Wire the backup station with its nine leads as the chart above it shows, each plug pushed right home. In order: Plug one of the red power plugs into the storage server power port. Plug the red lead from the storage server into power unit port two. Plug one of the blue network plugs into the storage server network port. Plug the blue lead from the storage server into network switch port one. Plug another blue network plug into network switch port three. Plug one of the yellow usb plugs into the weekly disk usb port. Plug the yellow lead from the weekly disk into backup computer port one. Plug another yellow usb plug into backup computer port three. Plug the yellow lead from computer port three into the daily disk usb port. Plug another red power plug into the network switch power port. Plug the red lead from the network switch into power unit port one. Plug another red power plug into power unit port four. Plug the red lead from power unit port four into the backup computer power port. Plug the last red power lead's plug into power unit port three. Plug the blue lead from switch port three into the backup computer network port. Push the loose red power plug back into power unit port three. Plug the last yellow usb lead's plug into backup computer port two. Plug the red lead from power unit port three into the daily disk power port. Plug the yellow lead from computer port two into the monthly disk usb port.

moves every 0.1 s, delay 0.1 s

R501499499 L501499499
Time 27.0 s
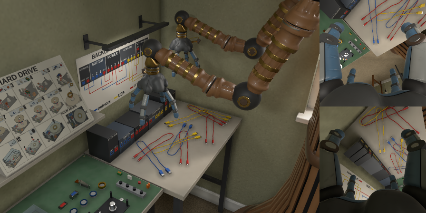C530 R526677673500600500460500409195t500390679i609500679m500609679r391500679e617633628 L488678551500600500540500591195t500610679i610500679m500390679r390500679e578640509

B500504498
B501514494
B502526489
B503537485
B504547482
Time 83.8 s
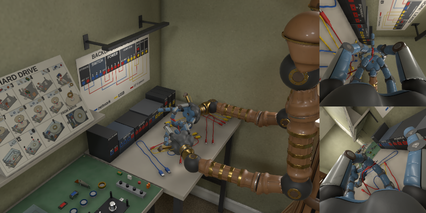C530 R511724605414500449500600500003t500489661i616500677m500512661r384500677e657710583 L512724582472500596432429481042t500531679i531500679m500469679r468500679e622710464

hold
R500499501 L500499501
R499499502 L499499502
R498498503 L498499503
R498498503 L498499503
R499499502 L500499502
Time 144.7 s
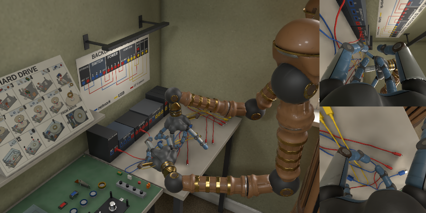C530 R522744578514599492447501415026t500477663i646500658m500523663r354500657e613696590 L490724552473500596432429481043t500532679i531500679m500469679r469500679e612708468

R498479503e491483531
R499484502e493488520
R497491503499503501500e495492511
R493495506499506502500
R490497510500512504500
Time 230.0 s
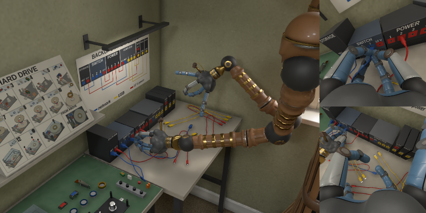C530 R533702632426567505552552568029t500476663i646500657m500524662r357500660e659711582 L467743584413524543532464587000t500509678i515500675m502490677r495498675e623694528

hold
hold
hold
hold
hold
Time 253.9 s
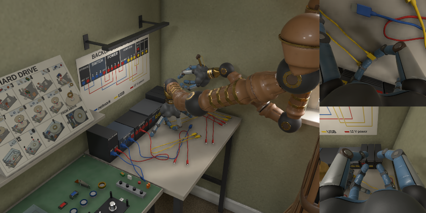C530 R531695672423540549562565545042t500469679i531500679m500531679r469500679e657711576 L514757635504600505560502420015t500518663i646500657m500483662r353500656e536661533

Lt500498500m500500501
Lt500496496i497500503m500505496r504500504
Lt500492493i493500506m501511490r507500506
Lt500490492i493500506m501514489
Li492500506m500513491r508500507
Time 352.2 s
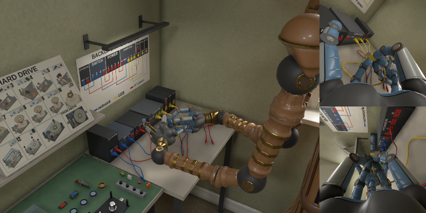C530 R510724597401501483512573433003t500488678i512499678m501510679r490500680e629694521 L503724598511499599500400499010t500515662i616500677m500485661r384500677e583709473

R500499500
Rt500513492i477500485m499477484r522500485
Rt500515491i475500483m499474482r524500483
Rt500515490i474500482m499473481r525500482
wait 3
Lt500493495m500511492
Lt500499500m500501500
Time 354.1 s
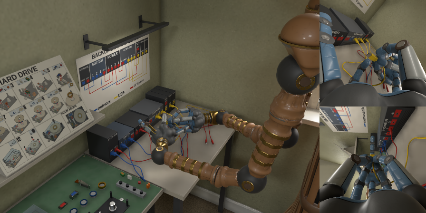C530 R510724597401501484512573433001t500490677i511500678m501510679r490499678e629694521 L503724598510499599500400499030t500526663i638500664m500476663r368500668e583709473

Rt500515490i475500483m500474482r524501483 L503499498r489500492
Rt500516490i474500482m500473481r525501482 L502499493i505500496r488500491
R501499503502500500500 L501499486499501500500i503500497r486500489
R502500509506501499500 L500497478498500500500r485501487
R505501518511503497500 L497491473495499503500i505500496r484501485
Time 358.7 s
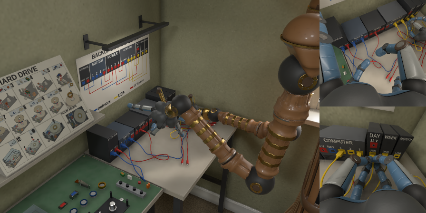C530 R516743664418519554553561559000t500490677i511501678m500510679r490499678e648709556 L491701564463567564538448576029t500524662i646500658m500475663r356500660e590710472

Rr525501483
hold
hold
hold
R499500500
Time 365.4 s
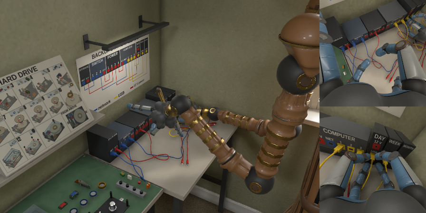C530 R515743665417519552555545570027t500478679i522500679m500525679r475500679e652710562 L490702564463567564538448576029t500524662i646500658m500475663r356500660e590710472

R506497498t500496500i503500500m499504500r497500500 L502499501t500498500m500503500r498500498
R510490495t500491500i509500500m500510500r491500500 L507499505498503501500t500499500m500502499
R515484492t500491500m500511500r489500499 L513499510494506503500t500495497i498500502m500508495r500499500
R520477488m500509500r490500499 L521499518490510505500t500499500i500500499m499500500r497500497
R523469487m500501500 L530498527487514506500t500496498i498500501m500506497r498500498
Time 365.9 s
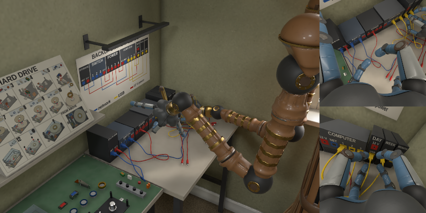C530 R521736661417519552555545570046t500469679i530500679m500535679r465500679e651709549 L495702569466571562547456577021t500521661i645500659m500480660r358500661e588710474

R526459489498500500500m500497500r499500500 L537499534484519507500t500500502i501500498m500498503r496500496
R527451491497501501500r504500501 L542502539482522507500t500499499i503500497m500502499r497500497
R527444494496501501500 L543507540483523506500t500496498i501500499m500507497r500501500
R527439497495501501500r505500500e480487473 L542513539484523505500t500500501i506500495m500499501r497500497
R527436499495501501500e479488482 L540520537485523504500t500501502
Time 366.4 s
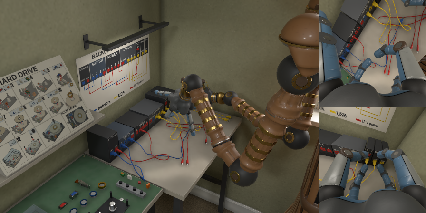C530 R536709656417522552555550567043t500469679i531500679m500532679r467500679e643701528 L518706590479585547579487559014t500518660i639500663m500484659r360500663e573706482

R525434500495501501500e480492493 L539525536486523504500i508500493r495500496e475489519
R523433503494501501500e480497505 L538528535487524503500i503500497e476489520
R519434506494502502500 L537529534489523501500i501500499m500499501e479488522
R513443509494502502500 L532526530491520500500r495500496
R508454511495501501500 L527522525493517500500
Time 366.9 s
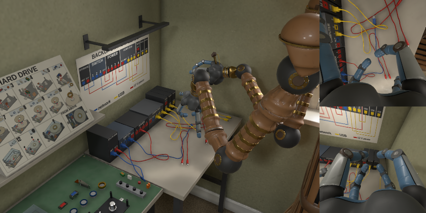C530 R547675658418527551556558559043t500469679i531500679m500532679r469500679e633700532 L538722608491594531598503522021t500520663i646500658m500479663r356500660e561700494

R505461511496501501500 L524518521494515499500
R504475507497501501500 L516511514497510499500r499500499
R502489503 L508505506499505499500
R500494500500500502500e504504511 L504502501500502499500
R500495500499500501500e505505512 L504501501500502499500
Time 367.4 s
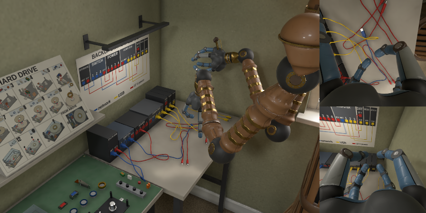C530 R548664663419529551557562555043t500469679i531500679m500532679r469500679e631703546 L546728615496597526600503505021t500520663i646500657m500479663r354500657e558697500

R500495501e504503512 L504502502500502500500
R500496503e503502510 L503502502500502500500
R500496502499500501500e503503510 L503502502500502500500
R501496501e503504511 L503502502500502500500
R501495501e503503511 L504502502499502500500
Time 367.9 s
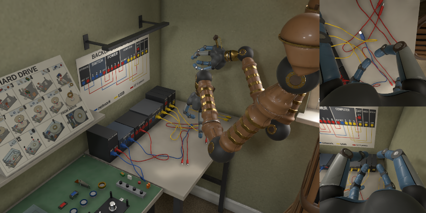C530 R548662664419530550556563553043t500469679i531500679m500532679r469500679e633705551 L548730617497597525600503501021t500520663i646500657m500479663r354500657e558696501

R500495501500500500500e503502511 L504501502499502500500
R501497501499500500500e507503513 L503501502499502500500
R503504500498501499500e526510522 L503502502499502499500
R505508499498501499500e547514535 L504502502500502499500
R504504500498500499500e553512546 L505502503500502500500
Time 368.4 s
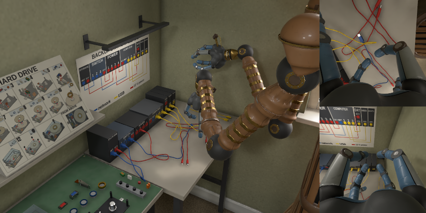C530 R549663665420532551558564551043t500469679i531500679m500532679r469500679e645709562 L549731619499597523600502497021t500520663i646500657m500479663r354500657e557695503

R502496502499500500500e549506555 L505502502499503500500
R499488504500500502500e545501561 L503502502
R495485505e537495563 L504503503499503500500
R495490509498500501500 L507506506498505500500
R496495508497500501500 L508506506498505500500
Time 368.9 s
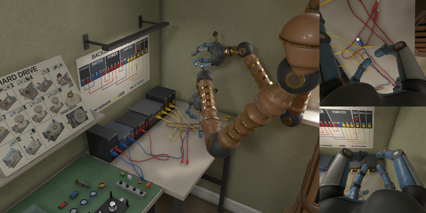C530 R547658669420532551557566549043t500469679i531500679m500532679r469500679e666709593 L552733621500598521599502490021t500520663i646500657m500479663r354500657e556693507

R499498504
hold
hold
hold
hold
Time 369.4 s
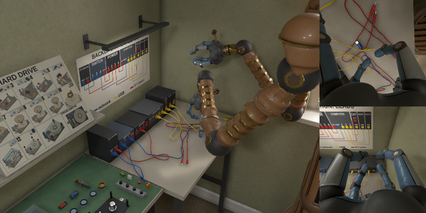C530 R547658670420532550557567548043t500469679i531500679m500532679r469500679e667708596 L553734622501598520599502488021t500520663i646500657m500479663r354500657e556693507

hold
R499500498 L499499499
L499499498
hold
hold
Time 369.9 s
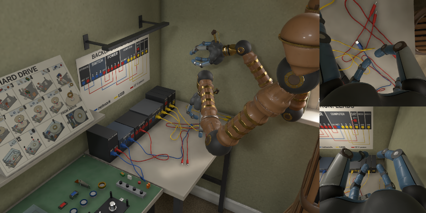C530 R547658670420532550557567548043t500469679i531500679m500532679r469500679e667708596 L553734622501598520599502488021t500520663i646500657m500479663r354500657e556693507

hold
hold
B500507500
B500520500
B501535500
B501546500
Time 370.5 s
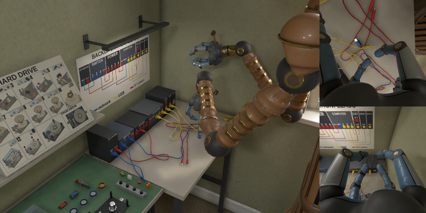C530 R543658664420532550557567548043t500469679i531500679m500532679r469500679e663708589 L549734616500598519599502488021t500520663i646500657m500479663r354500657e551693500

B500554500
B500557500
B501554500
B501546500
B500536500
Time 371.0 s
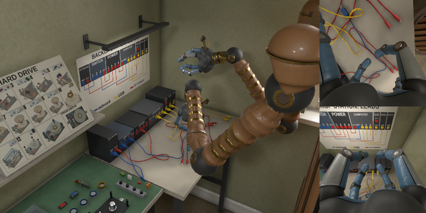C530 R526658637420532550557566548043t500469679i531500679m500532679r469500679e647708564 L533734589501598520599502488021t500520663i646500657m500479663r354500657e536693476

B500523500
hold
hold
hold
hold
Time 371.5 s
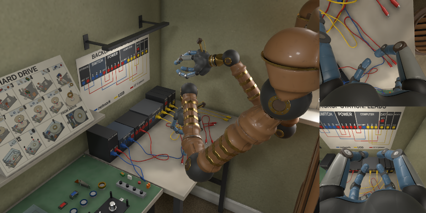C530 R524658634420532550557567548043t500469679i531500679m500532679r469500679e644708560 L530734586501598520599502488021t500520663i646500657m500479663r354500657e533693471

hold
hold
hold
hold
hold
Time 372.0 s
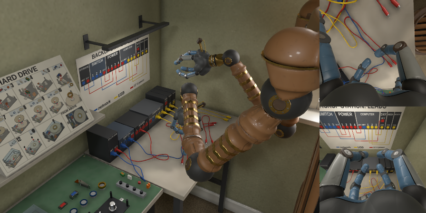C530 R523658633420532550557567548043t500469679i531500679m500532679r469500679e644708559 L530734585501598520599502488021t500520663i646500657m500479663r354500657e533693471

R498506499 L502500505502500499500t500503500m500498500
R495515498500500499500 L502501510504500499500
R491527499499500499500 L502506511505500499500m500498500
R487538500499500499500 L503511510505501499500
R483547500499500498500 L503516505505501499500
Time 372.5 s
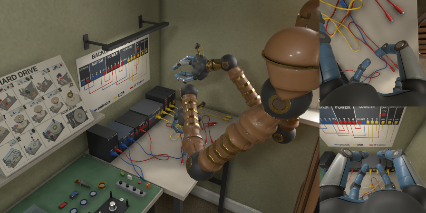C530 R519670634420534549558567548043t500469679i531500679m500532679r469500679e637710545 L531737591503597526599501487026t500523663i646500657m500477663r354500657e534693471

R481551501499501497500 L502519501
R481547501499501497500 L501519498502500499500
R482539501498501498500 L500516497
R486527501498501498500 L500512497
R490515500 L501507498
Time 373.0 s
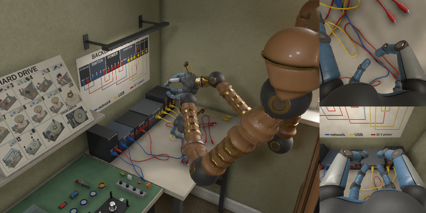C530 R509694635422539549561565545043t500469679i531500679m500532679r469500679e632711536 L531747591504596529599500487026t500523663i646500658m500477663r354500657e537696468

R495506499 L503503499
L505500498
L505499497
L504499498
L500499499
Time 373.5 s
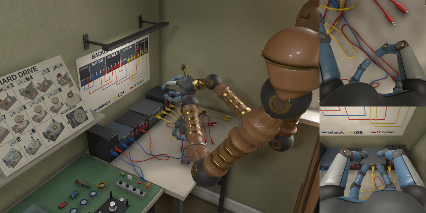C530 R507695635422540549561565545043t500469679i531500679m500532679r469500679e633711538 L533748590504596529599500487026t500523663i646500657m500477663r354500657e538697467

L496499500
L492499500
L489499500
L489499500
L491499500
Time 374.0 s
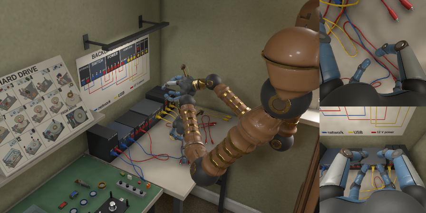C530 R507695635422540549561565545043t500469679i531500679m500532679r469500679e633711538 L529748591504596529599500487026t500523663i646500658m500477663r354500657e536696468

L494497499
L496493499
L498486499e492496502
L500479499
L501475499
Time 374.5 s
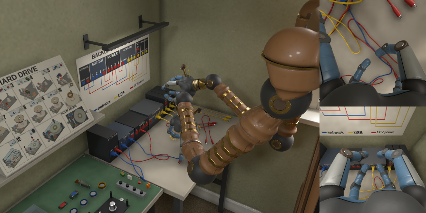C530 R507695635422540549561565545043t500469679i531500679m500532679r469500679e633711538 L526742591504596529599500487026t500523663i646500658m500477663r354500657e534694469

L501474499
L500479499
L500486498t500498500m500502500
L499494492t500498499i499500501m500503498r501500501
L497499485499500501500t500499500i500499500m500501500r500499500
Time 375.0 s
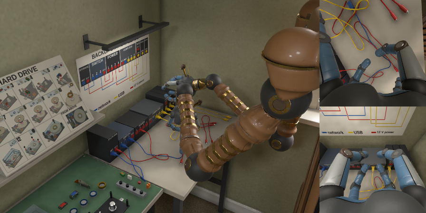C530 R507695635422540549561565545043t500469679i531500679m500532679r469500679e633711538 L526733590504596529599500487024t500522662i646500658m500478663r354500658e532693470

L495503472498501501500t500499499i499500501m500503498r501500501
L492506460497503501500t500496498i497500503m500506497r504500504
L490510449497504502500t500499500i500501500m500501500r500501500e513516466
L489512443496505503500t500498499i499500501m500502499r501500501
L489512446496505503500t500501502i502500498m500497503r497500497
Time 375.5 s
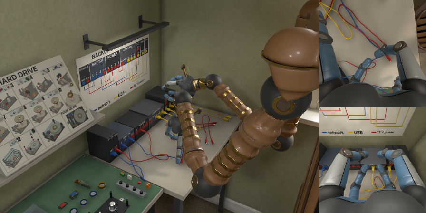C530 R507695635422540549561565545043t500469679i531500679m500532679r469500679e633711538 L521737567502597525598503481018t500520661i645500659m500482661r357500660e540702453

L491511454496504502500
L494508466496503501500
L496505478497502501500i502500498r497500497
L498503489i503500497m500499500
hold
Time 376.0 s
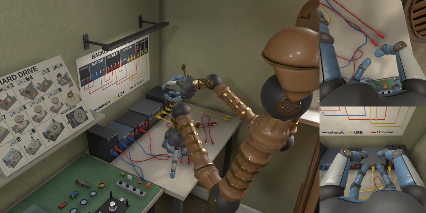C530 R507695635422540549561565545043t500469679i531500679m500532679r469500679e633711538 L518741551501598521597504476021t500520663i644500660m500480663r357500660e552707444

hold
L500499499
hold
hold
R501499498
R501498497 L500499498
